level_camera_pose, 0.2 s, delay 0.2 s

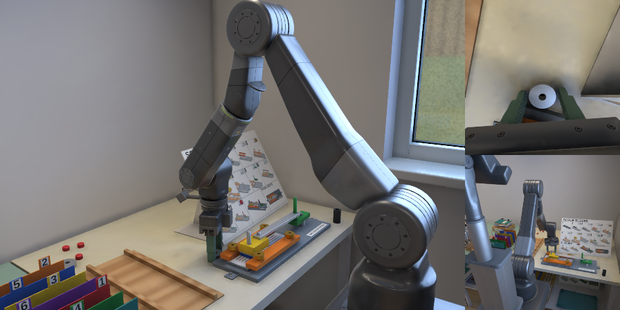R -51 494 970, 0 100 0, 23 0 97, 51. Base. Camera 508, 0 24 97, 100 1 0
R487623492500600500523500597051 B500500500

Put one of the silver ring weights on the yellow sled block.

R487622492500600500522500597000
